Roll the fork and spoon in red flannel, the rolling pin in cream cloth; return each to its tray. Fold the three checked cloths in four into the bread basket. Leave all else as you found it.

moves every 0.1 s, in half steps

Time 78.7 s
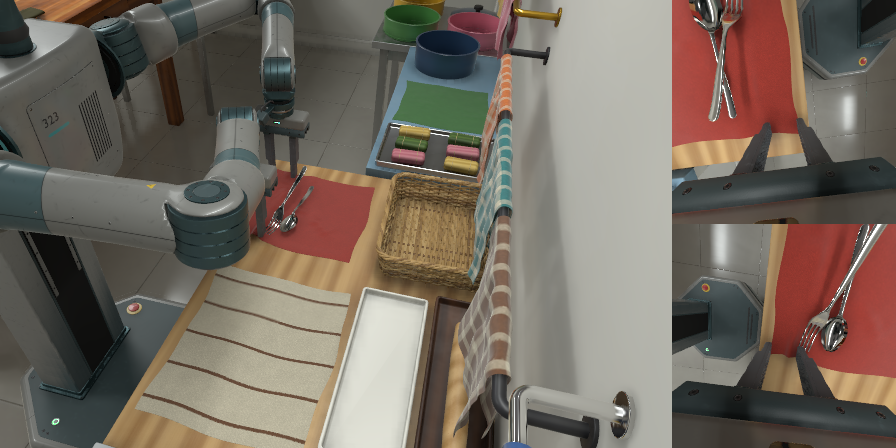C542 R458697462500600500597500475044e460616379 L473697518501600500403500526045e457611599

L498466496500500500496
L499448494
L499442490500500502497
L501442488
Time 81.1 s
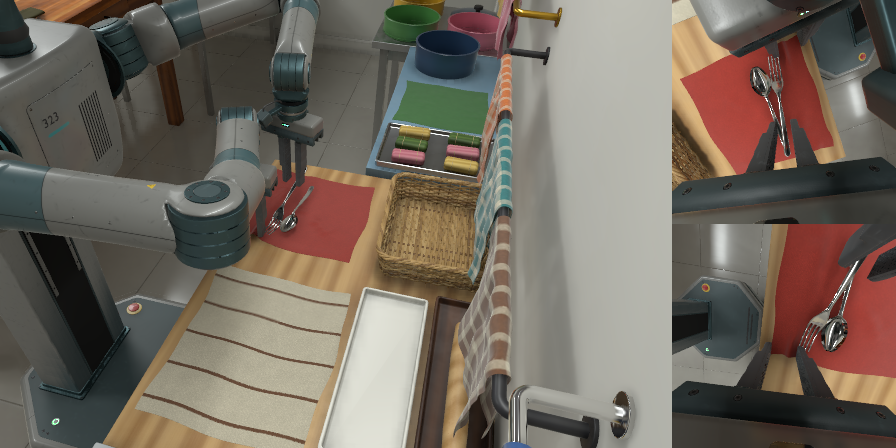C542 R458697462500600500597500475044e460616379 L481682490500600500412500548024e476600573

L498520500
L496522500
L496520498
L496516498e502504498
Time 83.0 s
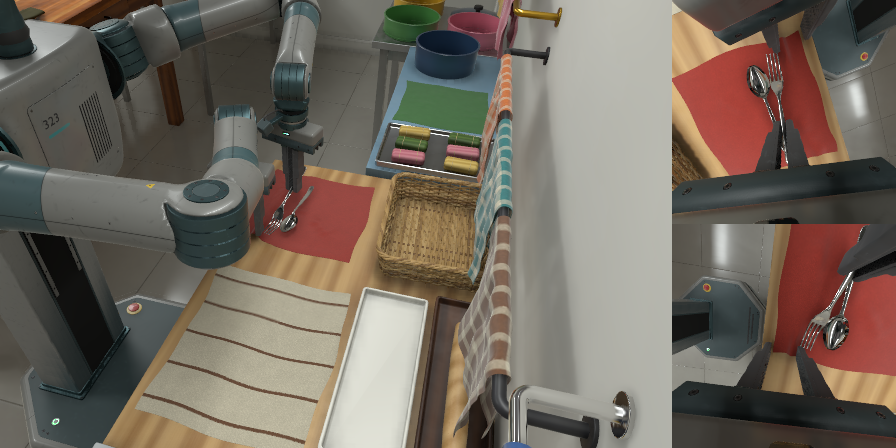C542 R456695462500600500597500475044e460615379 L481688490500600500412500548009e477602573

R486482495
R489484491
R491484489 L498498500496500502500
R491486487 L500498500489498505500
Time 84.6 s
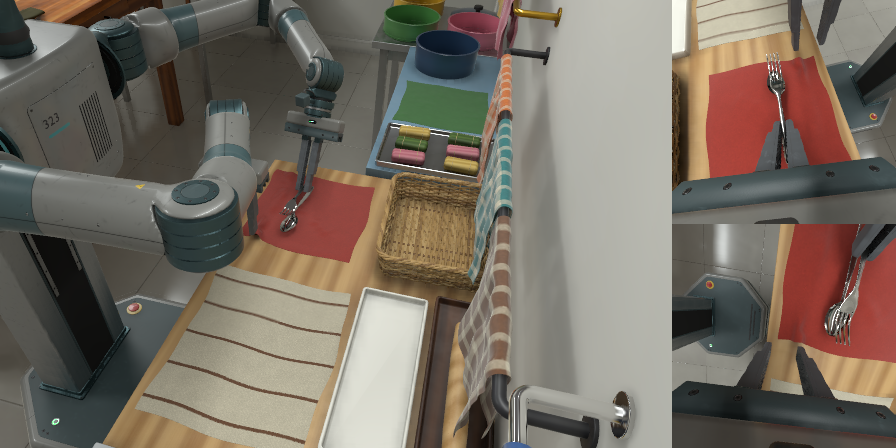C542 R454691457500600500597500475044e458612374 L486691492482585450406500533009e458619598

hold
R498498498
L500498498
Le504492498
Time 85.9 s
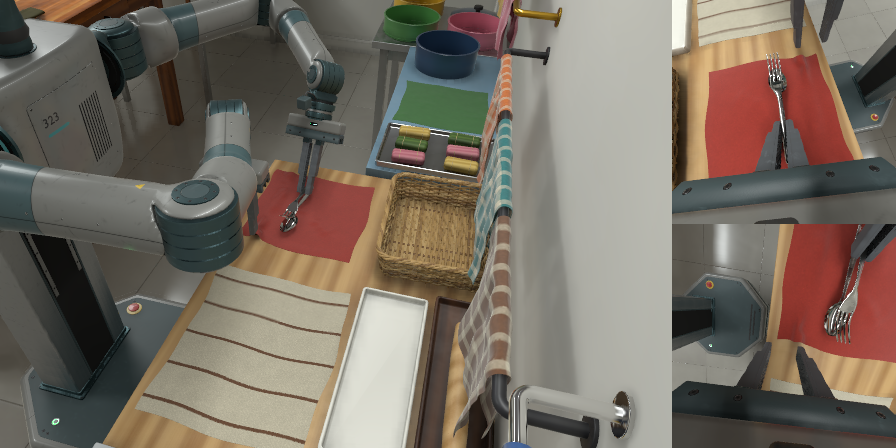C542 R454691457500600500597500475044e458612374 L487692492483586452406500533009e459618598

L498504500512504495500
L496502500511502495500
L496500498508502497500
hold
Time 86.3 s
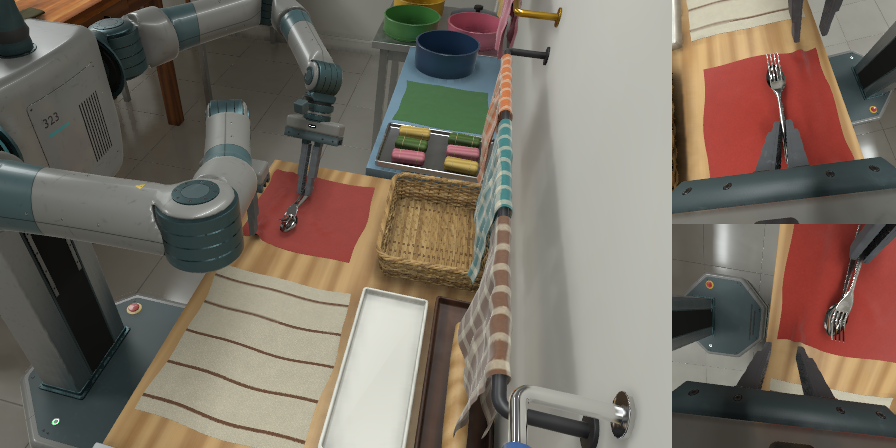C542 R454691457500600500597500475044e458612374 L487693492484589458406500534009e461617596

hold
hold
L498500500
hold
L498502500
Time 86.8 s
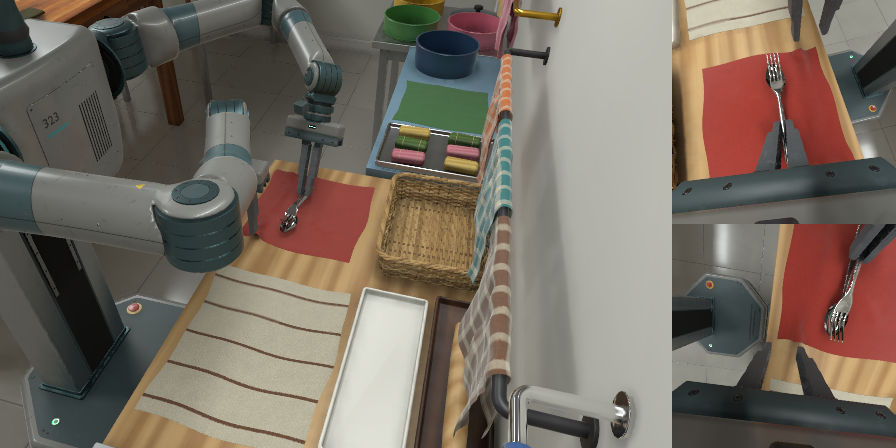C542 R454691457500600500597500475044e458612374 L487693492484590458406500535009e461617595

L498504500
L496504498
L496504498
L496504498
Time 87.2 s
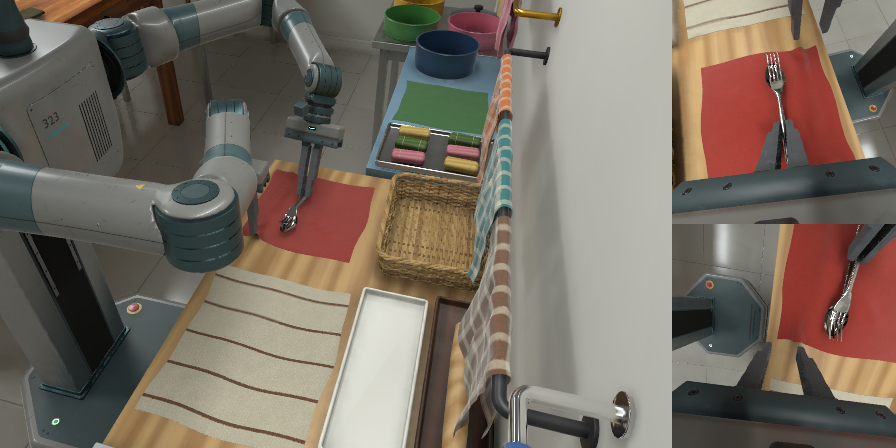C542 R454691457500600500597500475044e458612374 L487694492484590458406500535009e461617595

L498504500
L498504500
L498504498
L498504498
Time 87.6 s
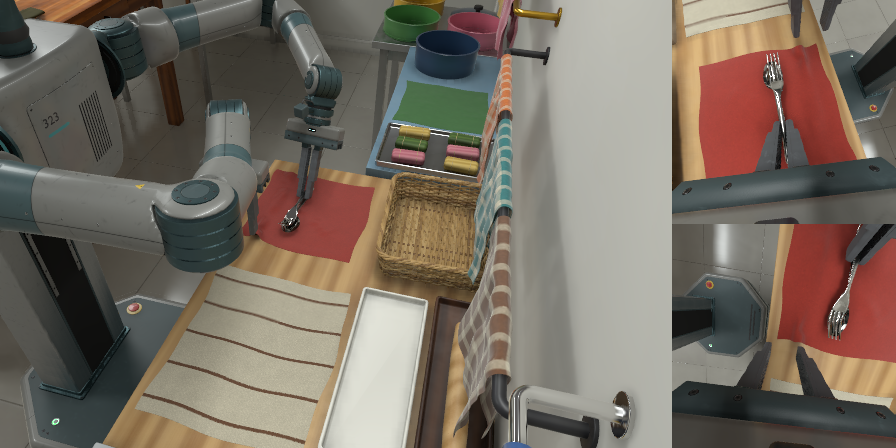C542 R454691457500600500597500475044e458612374 L487695492484590458406500535009e461618595

hold
hold
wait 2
L498498498500498498500
L498496498502496498500
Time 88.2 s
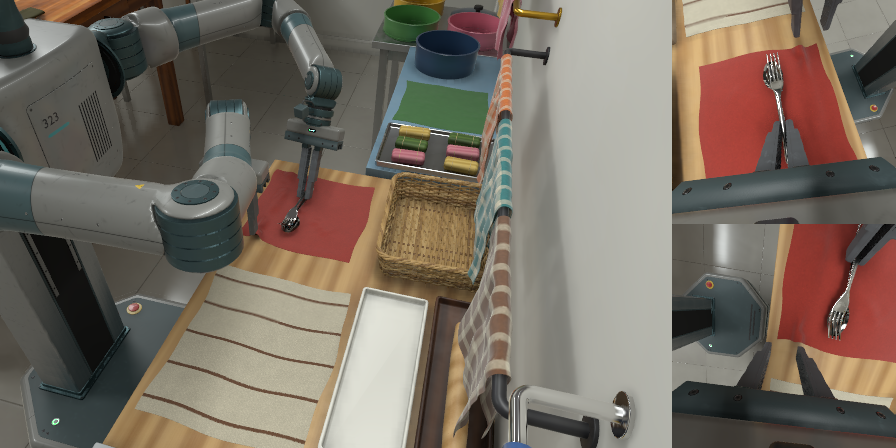C542 R454691457500600500597500475044e458612374 L487696492485590458406500534009e461618595

L498496498500494500500
L498494498500494500500
hold
hold
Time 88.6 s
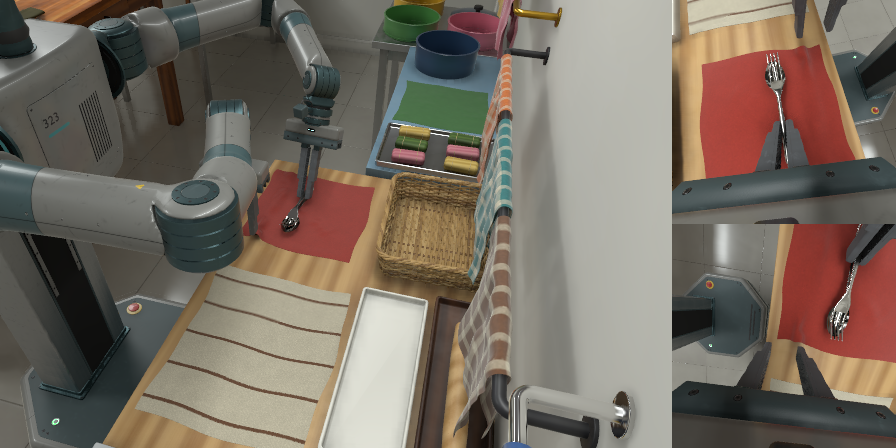C542 R454691457500600500597500475044e458612374 L487695492486590458405500531009e461618595

L498496500500498500500
hold
hold
hold
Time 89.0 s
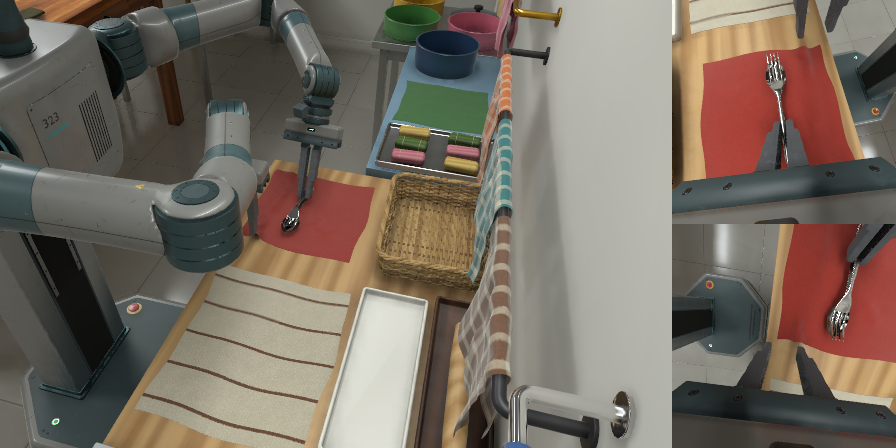C542 R454691457500600500597500475044e458612374 L487695492486590458405500531009e461618596

L498498500500500500510
L498498500500500500504
hold
hold
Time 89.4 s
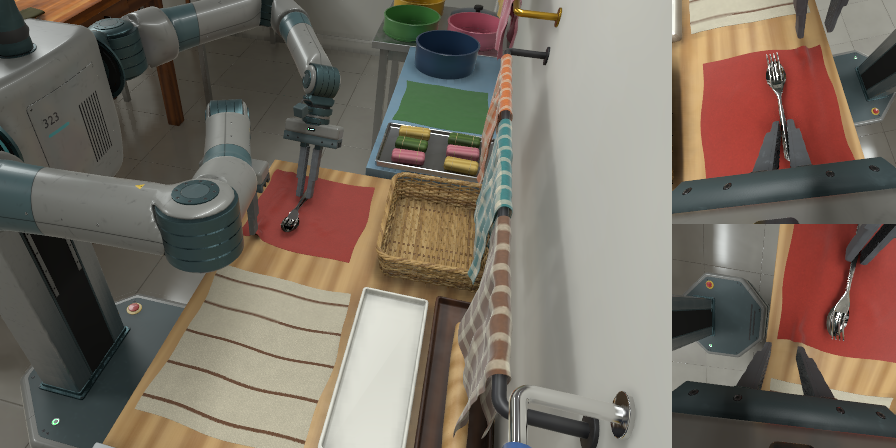C542 R454691457500600500597500475044e458612374 L487695492486590458405500531013e461618596

L498498498500500500504
hold
L496498498500500500504
hold
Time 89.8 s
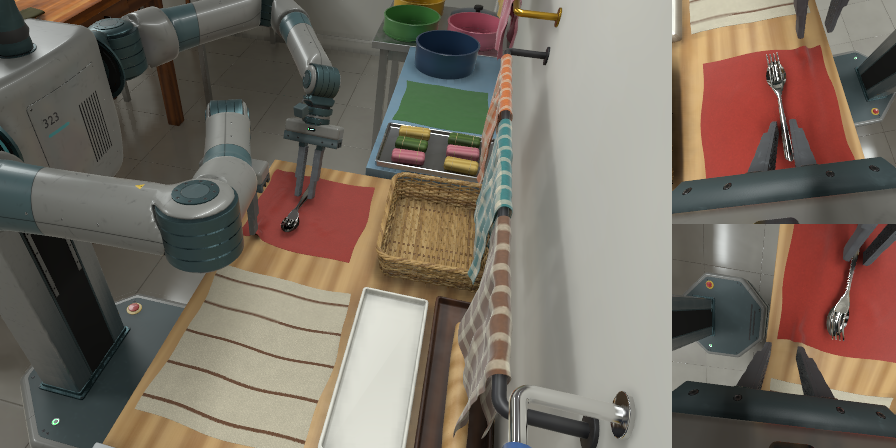C542 R454691457500600500597500475044e458612374 L487695492486590458405500531021e461618596

L498498500500500500504
L498498500
hold
hold
L498486500
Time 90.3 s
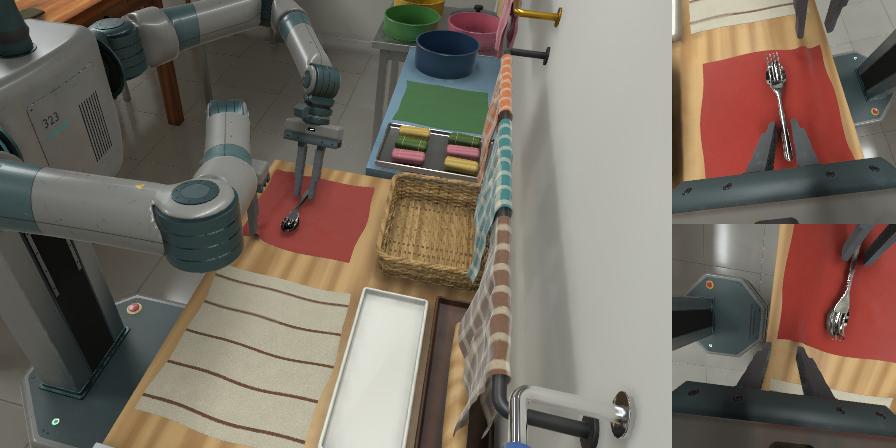C542 R454691457500600500597500475044e458612374 L487695492486590458405500531025e461618596

L498474502
L500464504
R498498500 L499462506
L499468510502500498500
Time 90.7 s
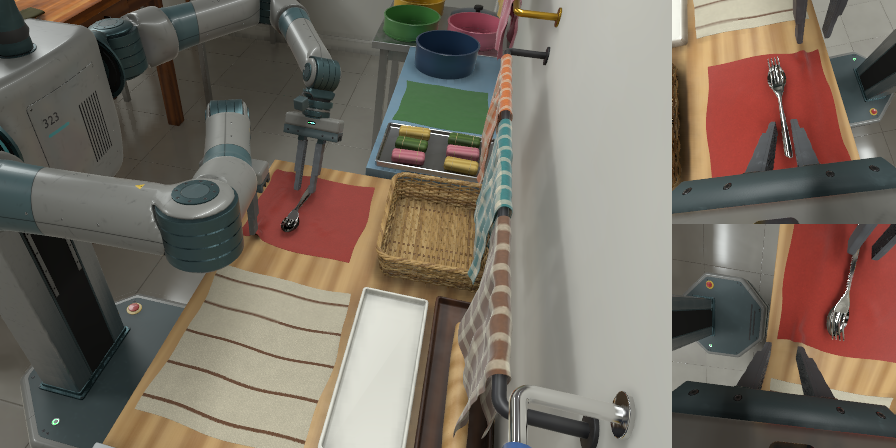C542 R454691457500600500597500475044e458612374 L487691492486590458405500530025e460616597

R500498502 L499476514502500498506
R500498502 L493486528508498497500
R500498504 L484494541516498495510
R501500506 L475498556525496494500e485482513
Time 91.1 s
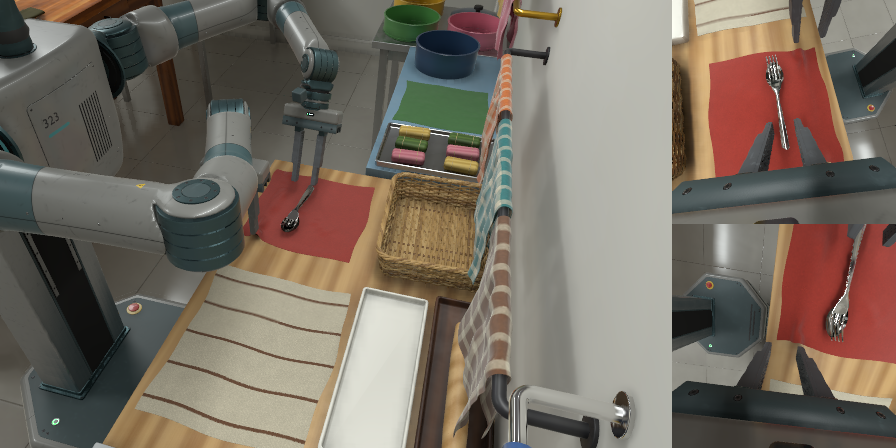C542 R455691458500600500597500475044e458612374 L487688496488591460405500530036e457615599

R501500508 L466500565531494493506e482480516
R503502508 L460500569535494491500e485482515
R505502511 L456500568537494489500e491482505
R507504513 L456504560535496489500
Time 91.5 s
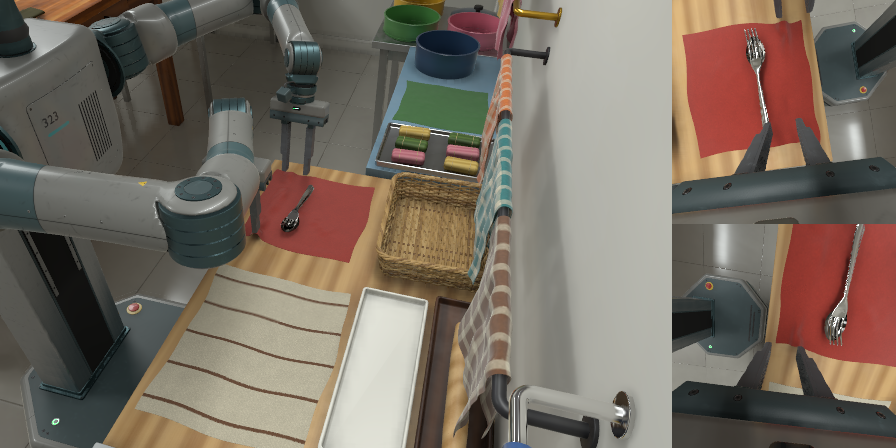C542 R456691460500600500597500475044e459612376 L480688509494598479404500526042e454612601

R507504513 L457510548533498491504
R509508515 L461522537529500493500
R509514513 L466534525523500494500
R507518509 L477538514514500497500
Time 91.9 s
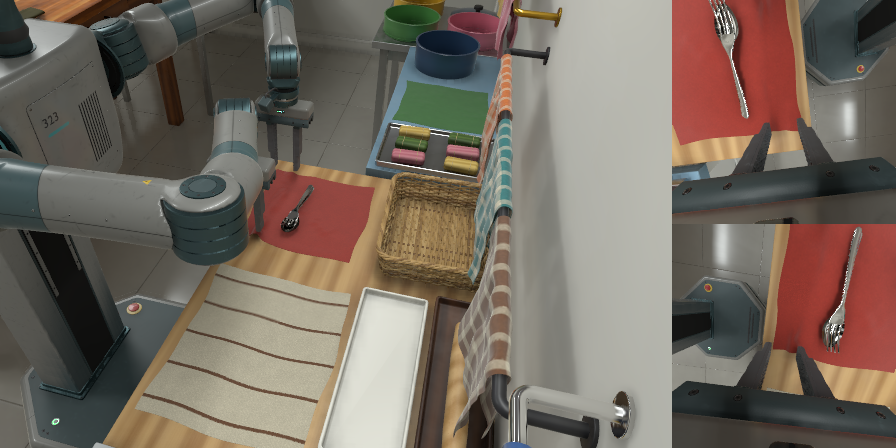C542 R457693462500600500597500475044e460614378 L474691516499600496403500525046e456611600

R502520504 L487534507508500499500
R498520500 L494524501
R498518500 L496516500
L498508498
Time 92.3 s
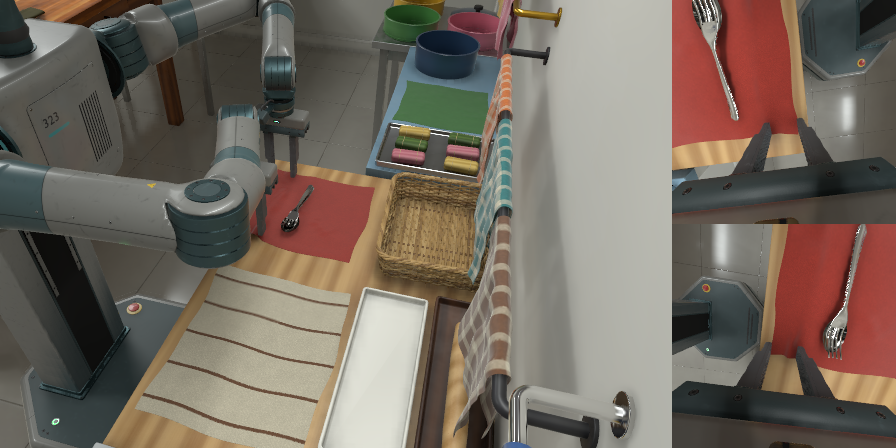C542 R458696463500600500597500475044e460616379 L472696517500600500403500525046e457613599

R498504500
hold
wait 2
R498500498 L498500498
R500504498 L500502498
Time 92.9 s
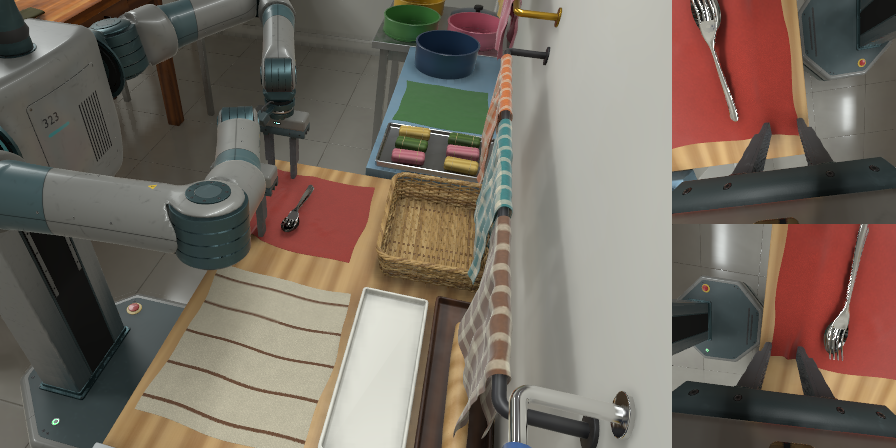C542 R458697463500600500597500475044e460617379 L472697517500600500403500525046e458613598

R502506496 L502506498
R502506498 L502506498
R500506498 L500506498
hold
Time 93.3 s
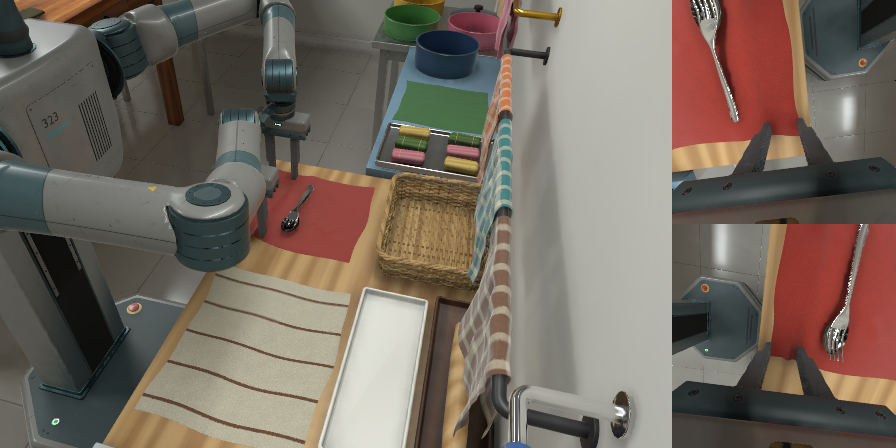C542 R458698463500600500597500475044e460617379 L473698517500600500403500525046e458613598

hold
hold
R500504498500500500493 L500504498500500500492
R502504498
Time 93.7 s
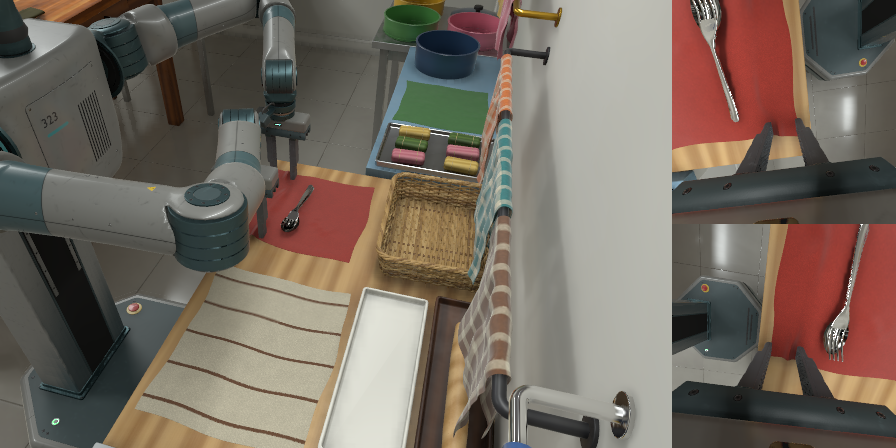C542 R458698463500600500597500475043e460618379 L473698517500600500403500525040e458613598

R504504498500500500490 L502504498500500500495
R504504496 L504502498
R504502496500500500497 L504502498500500500495
R504502496 L504502496
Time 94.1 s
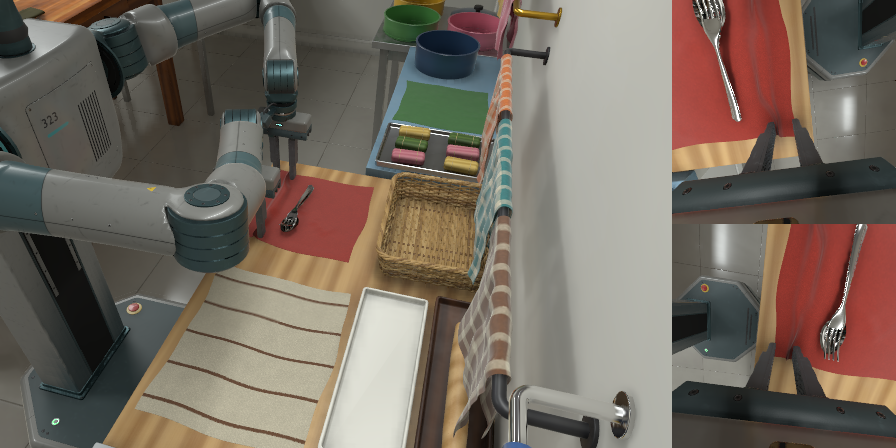C542 R459698462500600500597500475030e460618379 L474698517500600500403500525031e458613598

R504504496500500500494 L504502496500500500495
R504504496 L504504496
R504502496500500500497 L504502498500500500496
L506502499
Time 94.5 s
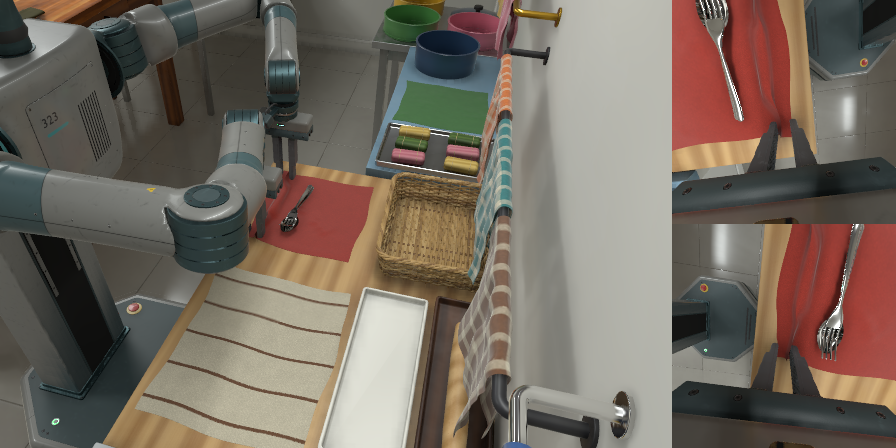C542 R460698462500600500597500475021e460618378 L475698516500600500403500525022e459613598

R504504498500500500494 L506504499500500500495
R504504498 L504504496
R504504498500500500496 L504502496500500500494
R504502496 L504502496
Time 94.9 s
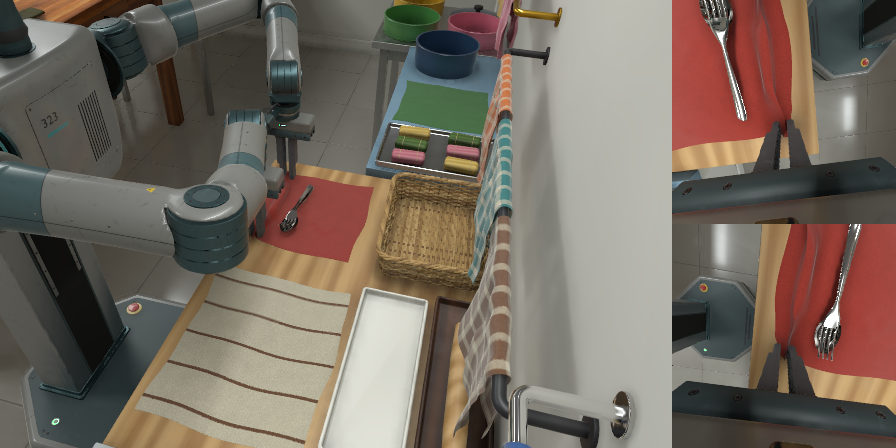C542 R461698462500600500597500475013e460618378 L476698516500600500403500525012e459613597

R504504496500500500496 L504504498500500500496
R504504496 L504504498
R504504496500500500497 L504502498500500500497
R504502496 L504502496
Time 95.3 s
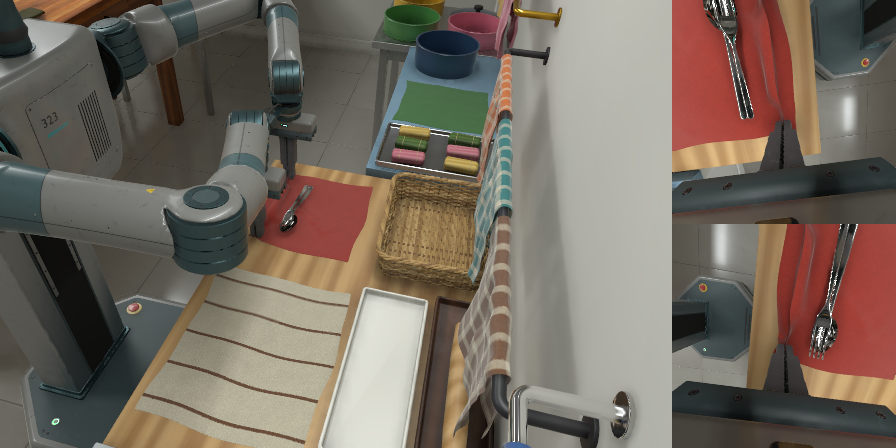C542 R462698462500600500597500475003e460618378 L477698516500600500403500525002e459613597

R504504496 L504504496
R504504496 L504504496
R504502498 L504504498
R502504498 L502502498
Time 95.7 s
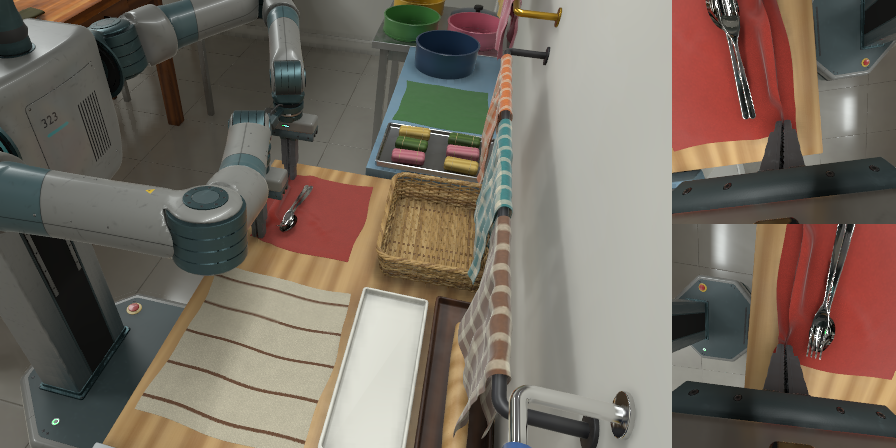C542 R463698461499600500597500475003e460618378 L477698515500600500403500525002e460613596

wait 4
R498502498
R498500498
R500498498 L500498500
R500496498 L500496500
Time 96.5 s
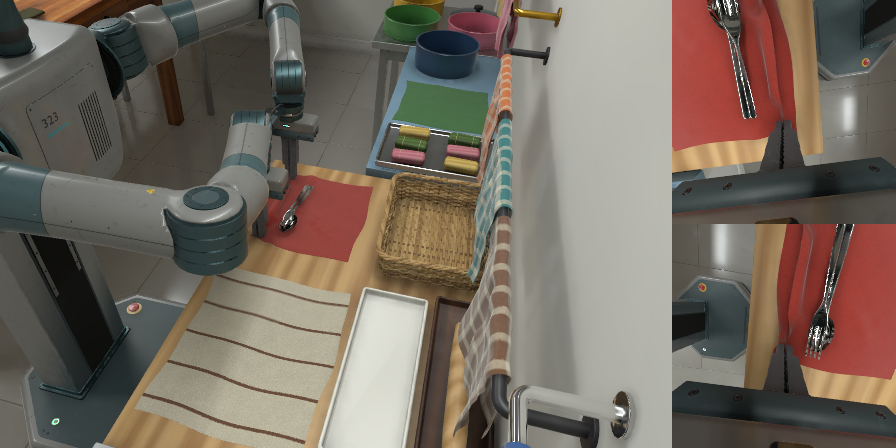C542 R463698461499600500597501475003e460618378 L478698515500600500403500525002e460613596

R500490498502500504500 L500490498502500504500
R498484498503500508500 L500486496503500508500
R501478494505500514500 L503478494505500514500
R503478490506500521500 L505476492506500521500
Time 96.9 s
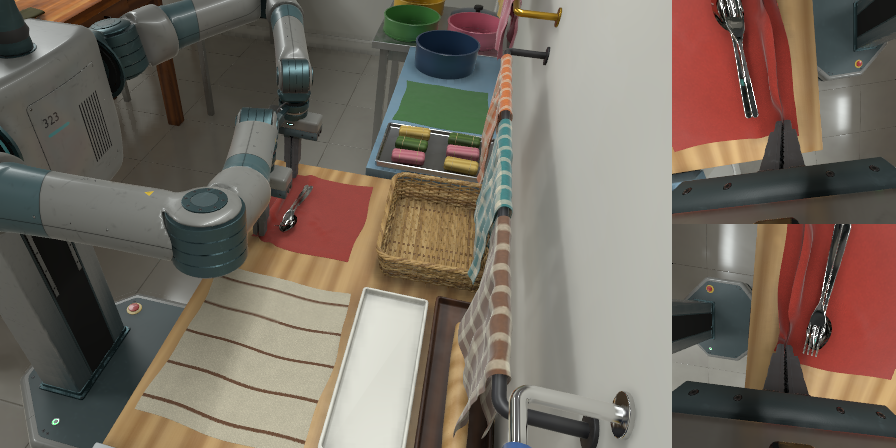C542 R464696461494600502597507475003e459618376 L478696515494600502403494525002e461612595

R507478491508500525500 L507476493506500525500
R509478491508500527500 L509478493508500527500
R509482491508500527500 L509480493508500527500
R509484491506500527500 L509482491508500527500
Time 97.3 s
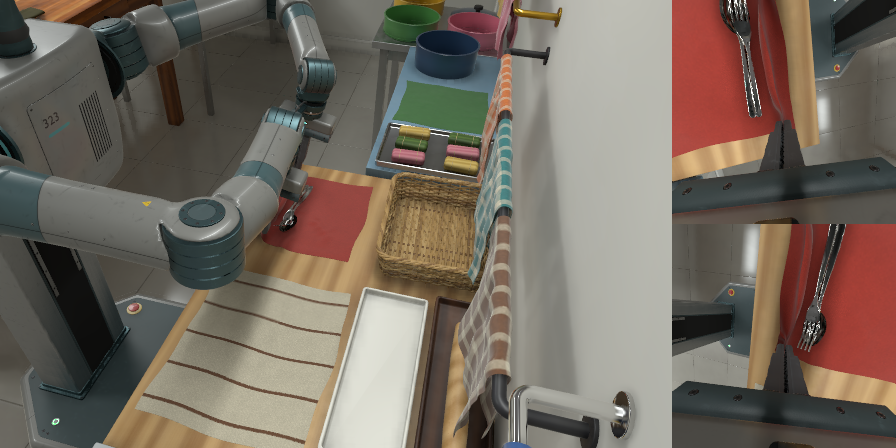C542 R465693460480598505595521476003e459620374 L480693514480598505405479525002e466610589

R511486489506500527500 L511486491508500527500
R513488489508500525500 L513488491508500525500
R515488491508500525500 L515488491508500525500
R515490489508500525500 L517488489506500525500
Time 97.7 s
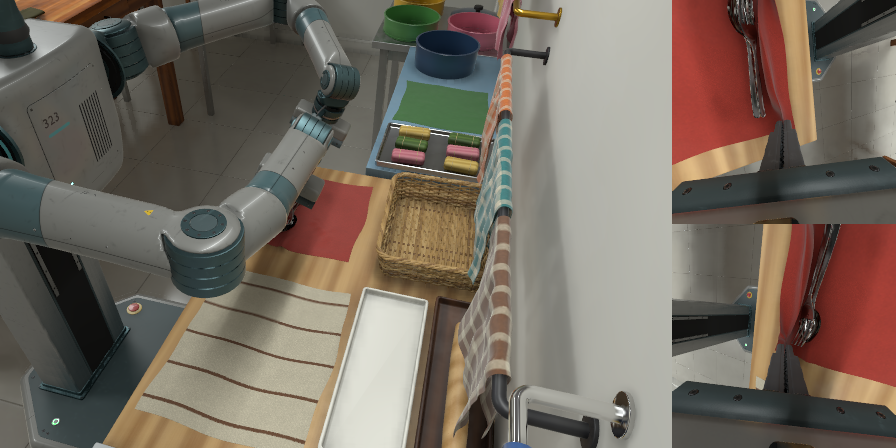C542 R468690458463592510589539477003e458624374 L483690513463592510411462523002e472610582

R517490491506500525500 L517490489506500525500
R517492491506500523500 L517492491506500523500e530502453
R517494493506500523500 L517494493506500523500
R517496491506500523500 L517496493506500523500
